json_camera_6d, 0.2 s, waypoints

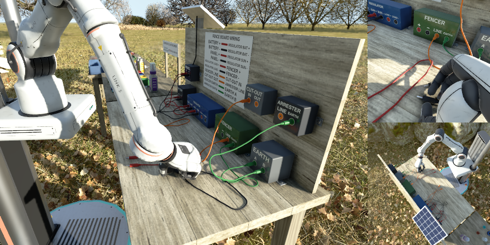R -31 175 798, -22 67 71, 87 -19 45, 8, tips 24 46 154, 25 89 157, 9 62 105, -14 57 94, -30 55 85. Base. Camera 495, 0 -91 -42
{"arm": {"position": [-0.031, 0.175, 0.798], "rotation": [-0.434, -0.719, 0.543, 0.874, -0.190, 0.447], "gripper": 0.008, "thumb": [0.024, 0.046, 0.154], "index": [0.025, 0.089, 0.157], "middle": [0.009, 0.062, 0.105], "ring": [-0.014, 0.057, 0.094], "little": [-0.030, 0.055, 0.085]}, "base": [0.000, 0.000, 0.000]}

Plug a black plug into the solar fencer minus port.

{"arm": {"position": [-0.033, 0.181, 0.799], "rotation": [-0.441, -0.714, 0.543, 0.872, -0.198, 0.448], "gripper": 0.008, "thumb": [0.025, 0.045, 0.154], "index": [0.025, 0.089, 0.156], "middle": [0.009, 0.061, 0.105], "ring": [-0.014, 0.057, 0.093], "little": [-0.030, 0.055, 0.085]}, "base": [0.000, 0.000, 0.000]}
